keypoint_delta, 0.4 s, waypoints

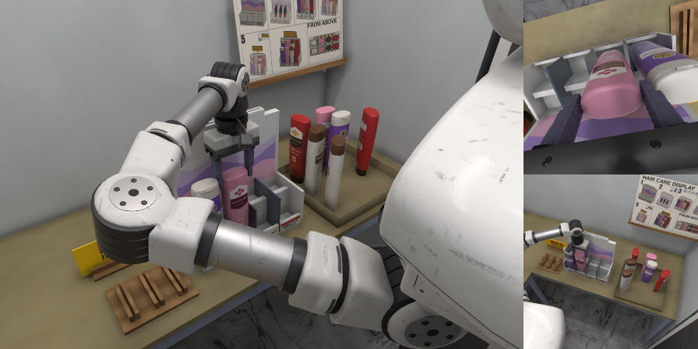R -62 479 693, 0 100 0, -81 0 -59, 68. Base. Camera 701, 0 57 82, 100 0 0

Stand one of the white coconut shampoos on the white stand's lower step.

R504463504
